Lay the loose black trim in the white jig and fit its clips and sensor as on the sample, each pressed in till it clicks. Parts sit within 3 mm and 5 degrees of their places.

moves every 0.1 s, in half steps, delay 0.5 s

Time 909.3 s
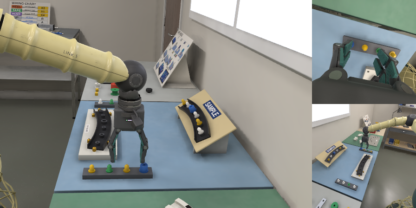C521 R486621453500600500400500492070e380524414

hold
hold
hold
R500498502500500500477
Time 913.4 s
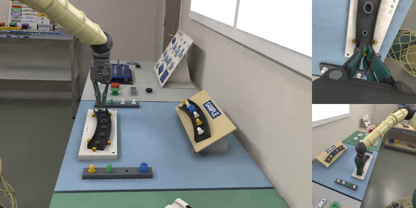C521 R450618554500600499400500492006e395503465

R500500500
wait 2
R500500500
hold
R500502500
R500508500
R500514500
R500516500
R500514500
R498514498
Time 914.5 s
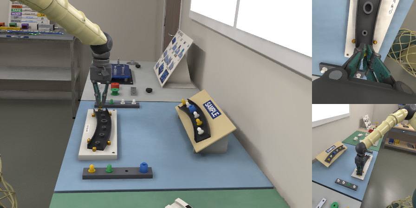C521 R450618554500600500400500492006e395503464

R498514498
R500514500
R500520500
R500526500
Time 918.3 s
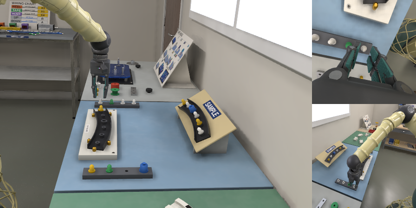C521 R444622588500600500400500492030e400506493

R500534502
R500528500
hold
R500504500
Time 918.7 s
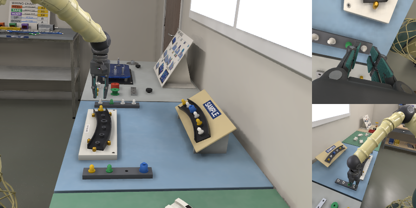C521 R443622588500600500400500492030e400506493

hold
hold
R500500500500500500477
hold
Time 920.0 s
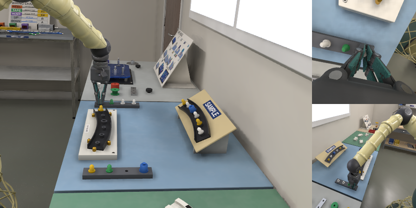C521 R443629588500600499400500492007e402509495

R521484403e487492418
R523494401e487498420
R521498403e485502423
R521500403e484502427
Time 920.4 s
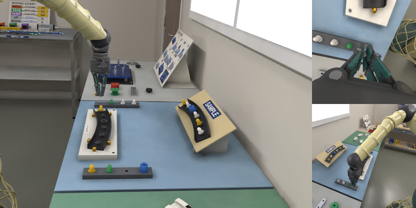C521 R444615584500600500400500492006e397502486

R521508407e486506432
R519516419
R512524448
R505526478
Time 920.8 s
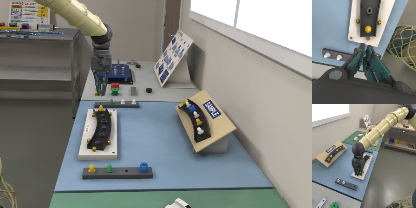C521 R449612563500600500400500492006e394501468

R500522494
R500514500
hold
hold
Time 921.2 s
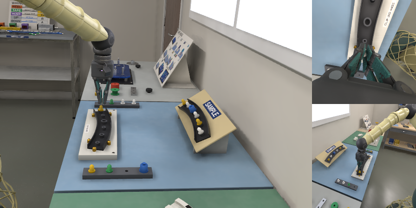C521 R454614544500600500400500492006e392503456

hold
hold
R500506500
R500514500
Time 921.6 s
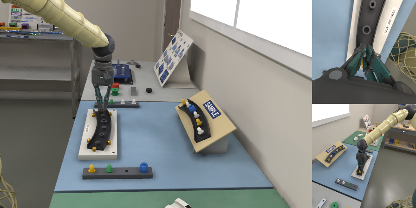C521 R454619542500600500400499492006e393504456

R500516500
R500514500
R500512500
R500512500e506512496
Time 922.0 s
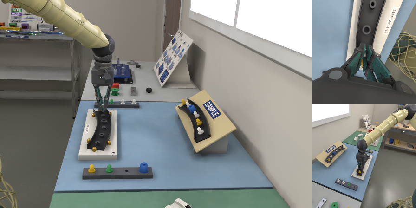C521 R454619542500600500400500492006e393504456

R500514500e506512496
R500514500
R500514500
R500520500
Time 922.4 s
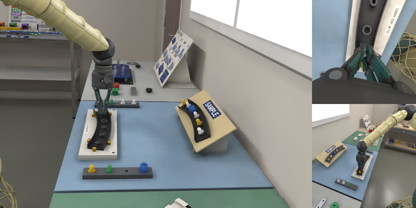C521 R454622542500600500400499492006e394505457

hold
R500516500
R500510500
R500502500
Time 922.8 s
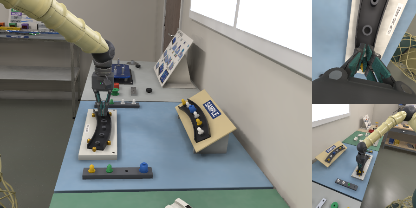C521 R454624542500600500400500492006e395507457

hold
hold
R500502500500500500524
hold
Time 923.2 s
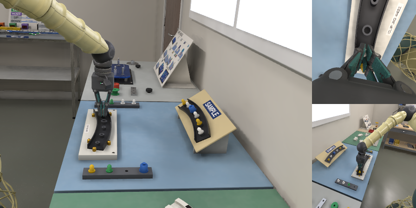C521 R454624542500600500400500492006e395507457

hold
hold
R500496500
R498478500
R500460506
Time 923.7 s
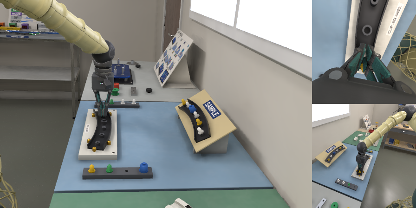C521 R454624542500600500400500492011e395507456

R509458536e501490522
R520466571e516500551
R529484593e528510575
R531496603e531518587
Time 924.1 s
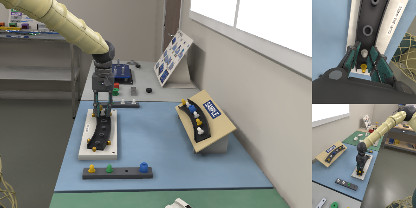C521 R454624542500600500400500492030e395507457

R529504603e531524589
R529506603e529528589
R531508603e527532591
R529512599e523534589
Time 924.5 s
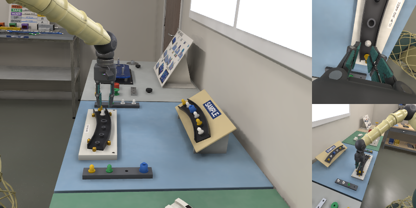C521 R457615552500600500400500492030e397505466

R523522583e520536575
R516534561
R509542532
R504544510
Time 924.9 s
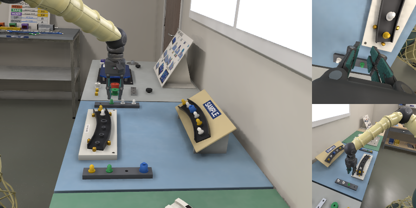C521 R463616575499600499400499492030e403512486

R500538500
R500526498
R500512498
hold
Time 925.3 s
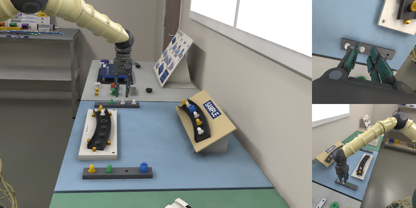C521 R468621590499600499400499492030e406518498

hold
R500498500500500500477
hold
hold
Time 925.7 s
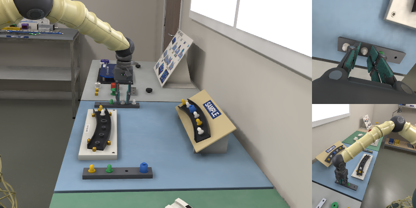C521 R468629592499600500400499492030e408522501

hold
R500498500
R500482500
R498460498500500500496e494484488
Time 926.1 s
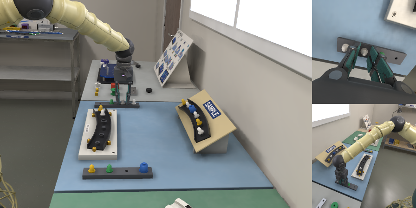C521 R468629592500600500400500492022e408522501

R497436484e487470474
R495424464e481458459
R492440434500500500504
R489466408
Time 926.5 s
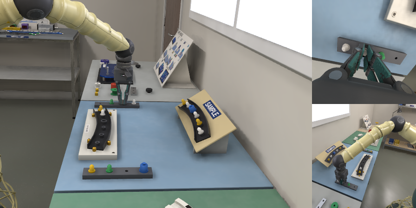C521 R468628592499600500400499492010e408521501

R487488396e481476409
R488496394e481484407
R488500394e477486411
R488498394e473486413
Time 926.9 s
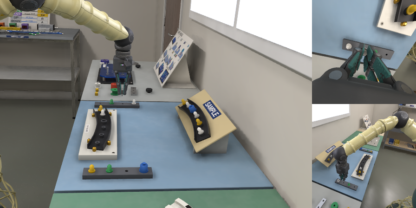C521 R468615586500600500400500492010e405515495

R488498392e471488415
R488500392e469490417
R488500394e469494419
R488498394e465494419
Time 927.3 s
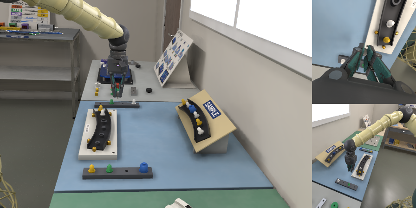C521 R465612560500600500400500492010e399507471

R487502396e465498423
R487508404e466504431
R492522432
R497532462
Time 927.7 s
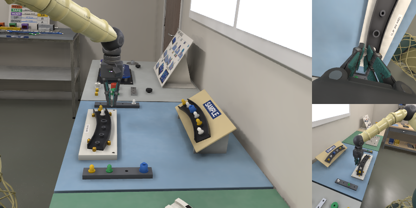C521 R462612536500600500400500492010e392505452

R498528486
R498516498
hold
hold
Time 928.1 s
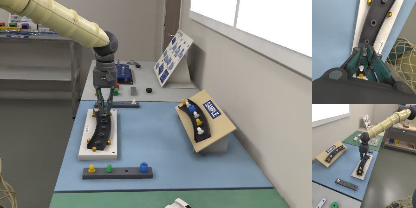C521 R459614516500600500400500492010e385506437

hold
hold
R500500500
R500504502
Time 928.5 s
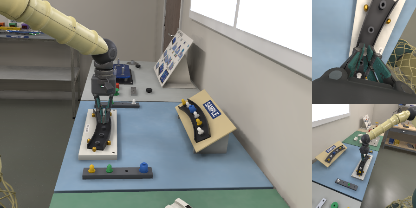C521 R459618514500600500400500492010e386507436

R500510504
R500516504
R500516502
R500514502
R500514500
R500514500
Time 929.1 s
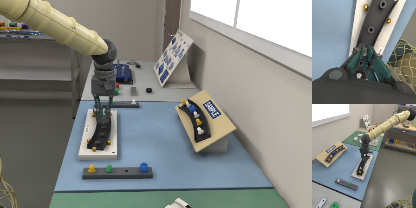C521 R459619515500600500400500492010e386507437

R500514500
R500516500
R500524500e508516496
R500526500
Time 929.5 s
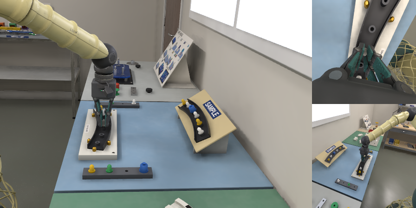C521 R459623515500600500400500492010e387508437

R500522500
R500516500
R500508500
R500504500
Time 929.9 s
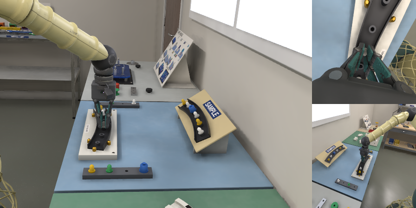C521 R459624515500600499400500492010e388509437

hold
hold
R500500500
hold
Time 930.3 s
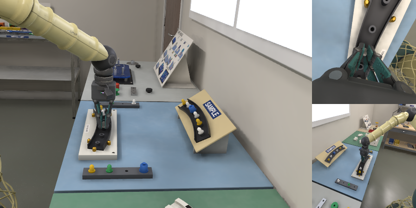C521 R459624515500600499400500492010e388509437

hold
hold
R500500502500500500520
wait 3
R500494500
R500478500
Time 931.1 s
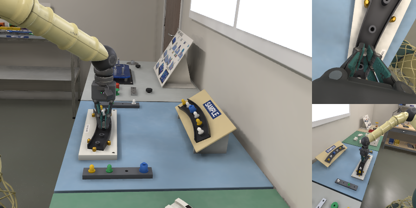C521 R459624515500600499400500492013e388509437

R502462512
R509456540
R518464569e520494547
R525484587e536508563
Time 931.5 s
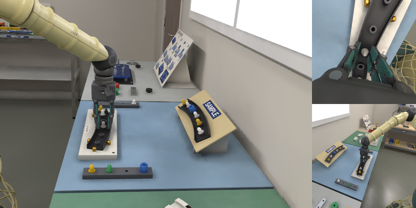C521 R459624515500600499400500492030e388509437

R529500595
R529504601
R525502603e537516581
R525502601e535522579
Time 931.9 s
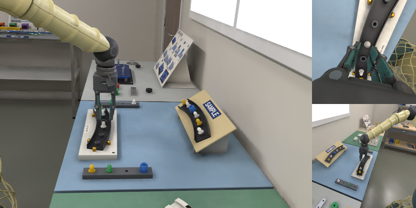C521 R461616521500600500400500492030e387506440

R527504597
R527504599502500500500
R527502601e527526585
R527502599e525530585
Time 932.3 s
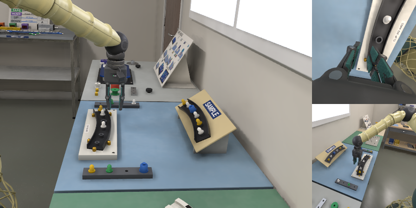C521 R467615545500600499400499492030e397509461

R527504599e521530587
R527510597e519534589
R525516589e515538583
R518528569e514538564
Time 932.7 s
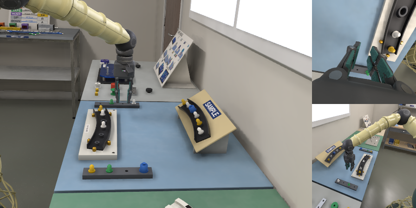C521 R473616564499600500400499492030e402512475

R511536542e511532540
R505542516e509526518
R502540502e506520504
R500530498e504514500
